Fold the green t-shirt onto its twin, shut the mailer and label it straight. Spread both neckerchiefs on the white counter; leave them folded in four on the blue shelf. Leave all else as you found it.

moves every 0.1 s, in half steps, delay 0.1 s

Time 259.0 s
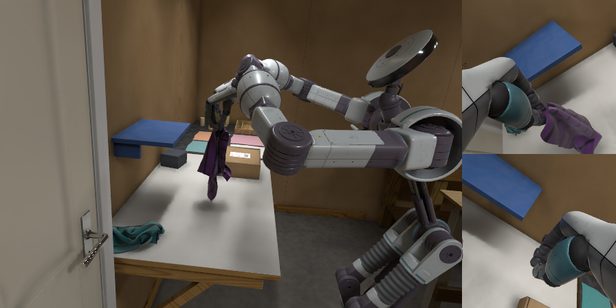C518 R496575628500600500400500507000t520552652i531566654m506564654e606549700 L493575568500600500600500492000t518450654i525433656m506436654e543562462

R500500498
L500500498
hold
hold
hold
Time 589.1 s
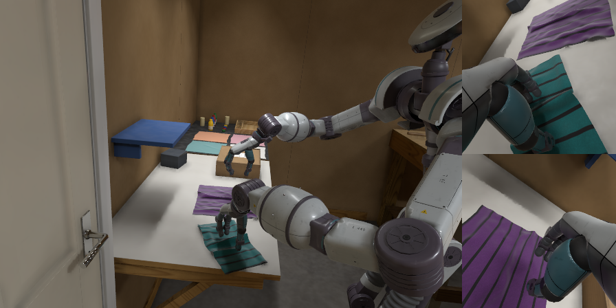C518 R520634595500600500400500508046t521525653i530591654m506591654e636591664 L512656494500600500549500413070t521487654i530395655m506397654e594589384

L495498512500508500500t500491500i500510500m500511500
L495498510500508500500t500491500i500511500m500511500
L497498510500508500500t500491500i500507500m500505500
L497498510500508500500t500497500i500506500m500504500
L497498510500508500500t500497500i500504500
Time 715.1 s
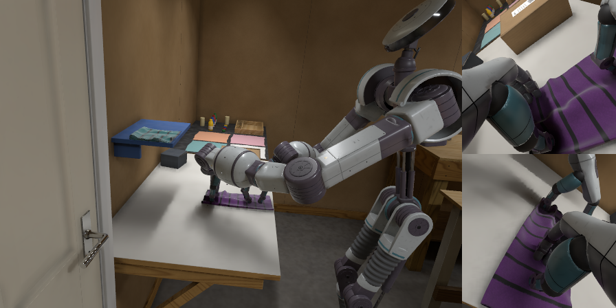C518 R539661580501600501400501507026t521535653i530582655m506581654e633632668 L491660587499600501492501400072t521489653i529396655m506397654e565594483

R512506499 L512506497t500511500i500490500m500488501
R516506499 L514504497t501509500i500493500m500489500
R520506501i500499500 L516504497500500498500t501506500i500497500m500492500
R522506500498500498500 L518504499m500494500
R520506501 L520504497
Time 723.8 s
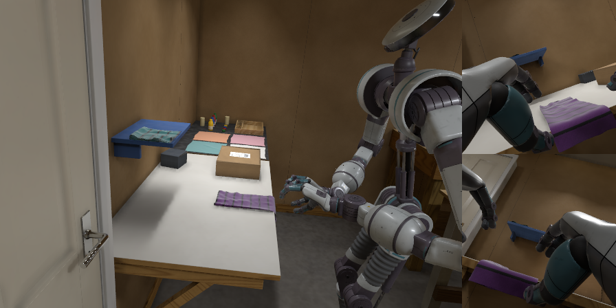C518 R585660597411534469464407503070t521513653i530603655m506603654e708617691 L575650556435563543566575491071t521488653i530397655m506396654e684624430

R502528494502500522500 L527540512508494531500e495516518
R502532494502500524500 L525546514507498536500
R502530494502500526500 L523550518505500538500
R500526496502500526500e464530475 L519548519503502540500
R500528496502500524500e452526481 L515552517503502540500
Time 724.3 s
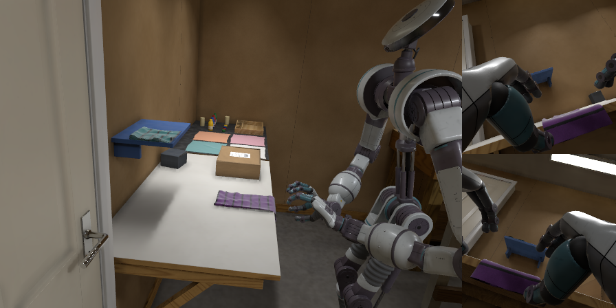C518 R585667595406513470486401501070t521513653i530603655m506603654e702625685 L581660559418537543540591498071t521488653i530397655m506396654e685629437

R498524496502500524500e443522488 L511548515503500538500
R498522496504500524500e439520488 L507544512503500536500
R496518496504500524500e439520488 L503536508501500536500
R496516496502500524500e441518486 L498528506501500536500
R494516498502500522500e451520482 L496526504502500532500
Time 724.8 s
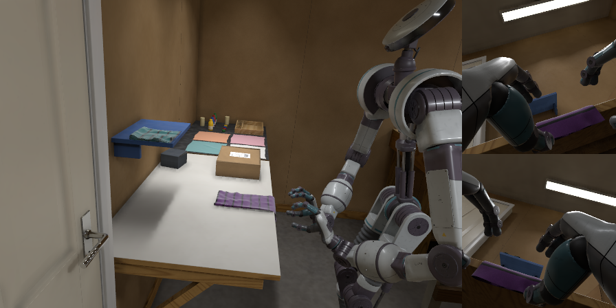C518 R585672594405492470508400499070t521513653i530603655m506603654e688631681 L583669562410506544507600499071t521488653i530397655m506396654e675637447

R492512499502500522500e452516481 L494520504502500530500e451520536
R492512499501500518500e451514484 L494520504502500528500e438516531
R490508499501500516500e459512485 L490516503502500526500e432512527
R492508499501500516500 L488516503502500524500e436510525
R494508498501500514500 L488512501502498522500e450508526
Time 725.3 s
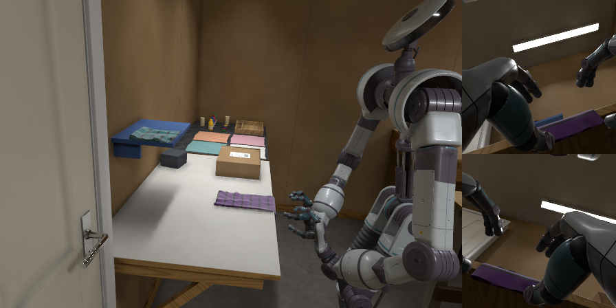C518 R584674594408476469526403498070t521513653i530603655m506603654e676635676 L582673563412481545480598502071t521488653i530397655m506396654e662642457

R494506498501502512500 L490508501501498520500e466508527
R494502498501502512500 L490506501501498516500e478506526
R496504500501500510500 L492506503501500514500e484506523
R494502500503500508500 L492504501501500512500
R496504500502500506500 L494504500501500510500
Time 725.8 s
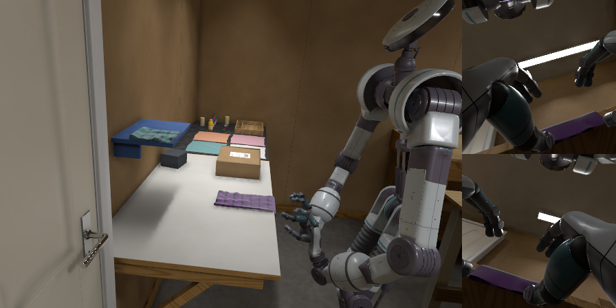C518 R582675594411466469537407497070t521513653i530603655m506603654e671638671 L580675564417467544464593503071t521488653i530397655m506396654e653644464

R498502498500500504500
R500500500
hold
hold
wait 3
L498500500
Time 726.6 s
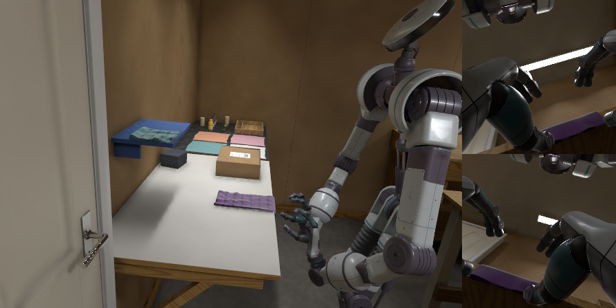C518 R582675594412464469539408497070t521513653i530603655m506603654e670639670 L580675564418464544461592503071t521488653i530397655m506396654e651645466

hold
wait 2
R498498500 L498498500
R496498498 L496498500
R494498498 L494498500
R492498499 L494498500
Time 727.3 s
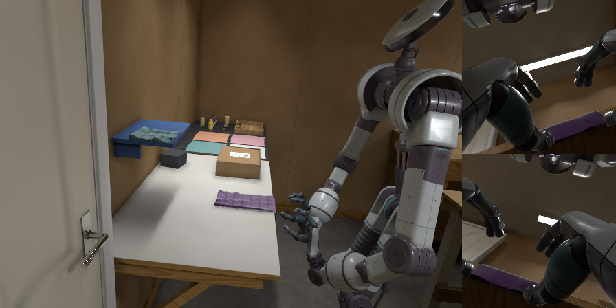C518 R582675594412464469539408497070t521513653i530603655m506603654e670639670 L579675564418464544461592503071t521488653i530397655m506396654e651645466

R490496499 L492496503
R490496499 L490496503
R490496499 L488496503
R488496497 L488496503498500500500
R486496497 L488496503
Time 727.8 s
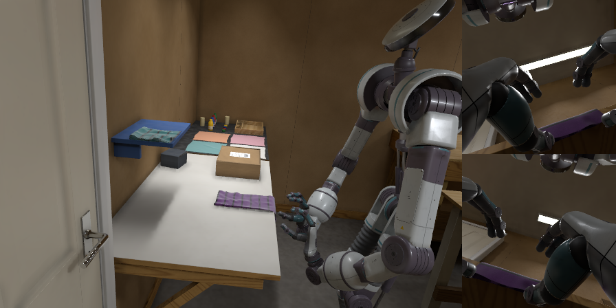C518 R579674593412464469539408497070t521513653i530603655m506603654e668639670 L577674564418464544461592503071t521488653i530397655m506396654e650645466

R486496497 L486496501
R486496499 L484496501
R484496499 L482496503
R482496501 L482496503
R480496501 L482498501
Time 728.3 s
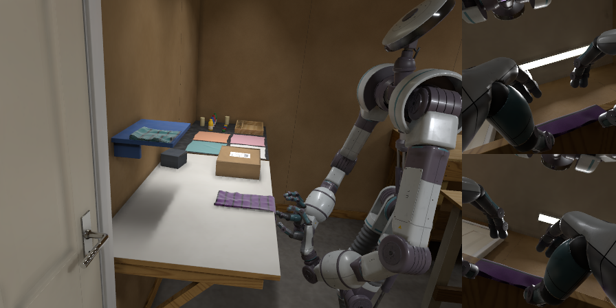C518 R575673593412464469539408497070t521513653i530603655m506603654e666639669 L573673565418464544461592503071t521488653i530397655m506396654e647644466

R480498501 L480498501
R480498499 L480498501500498500500
R480498501 L478498502
R478498502 L478500502
R478500502 L476498502
